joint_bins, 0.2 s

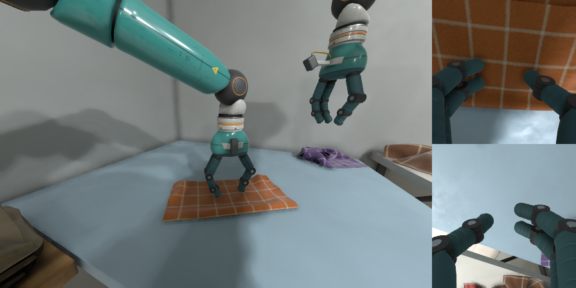R joints 138 77 -120 95 116 -75 33, 519 -314 159, -1 -1 -100, 100 1 -1, 23, tips 0 -21 145, 12 19 147, -12 19 147. L joints 117 20 -102 69 -73 66 -17, 513 -71 -14, -1 -1 -100, 7 -100 1, 44, tips 0 31 146, 12 -30 146, -12 -30 146. Torso joints 425. Base. Head -5 15. Camera 195 -8 187, 96 -8 -26, -9 -100 0

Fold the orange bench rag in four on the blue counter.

128 128 128 128 128 128 128 45 128 128 128 128 128 128 128 128 128 127 127 128 127 127 127 128 90 128 128 128 128 128 128 128 128 128 128 128 128 128 128 128
